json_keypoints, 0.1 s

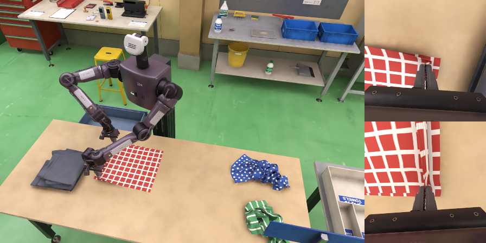R 307 -128 839, -5 14 -99, 33 -93 -15, 2. L 562 -38 837, -1 3 -100, 35 -94 -3, 2. Base. Camera 1018 859 2217, -60 -36 -72, -53 85 1
{"right": {"points": [313.7, -144.7, 958.0, 303.8, -118.2, 840.9, 311.1, -138.6, 837.7]}, "left": {"points": [564.0, -40.7, 957.3, 566.2, -47.9, 837.0, 558.5, -27.2, 837.6]}, "base": [0.0, 0.0, 0.000]}

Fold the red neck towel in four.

{"right": {"points": [317.5, -163.4, 946.9, 304.3, -128.6, 832.2, 311.7, -149.5, 827.3]}, "left": {"points": [568.3, -54.9, 948.8, 570.1, -60.3, 828.3, 561.6, -37.5, 829.6]}}
